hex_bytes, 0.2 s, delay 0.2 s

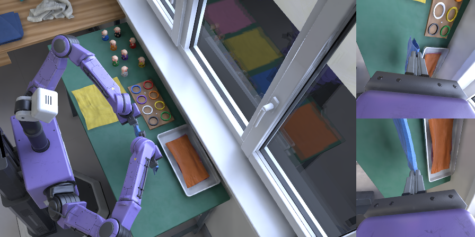R 59 1490 633, 25 96 13, 86 -29 42, 2. L -36 1488 824, 26 96 12, 86 -28 42, 3. Base. Camera 2410, 9 86 50, 99 -11 0

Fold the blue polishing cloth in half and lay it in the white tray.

6D391687B6A5804808FFF6CB91387569B7F97FAF4C800800800
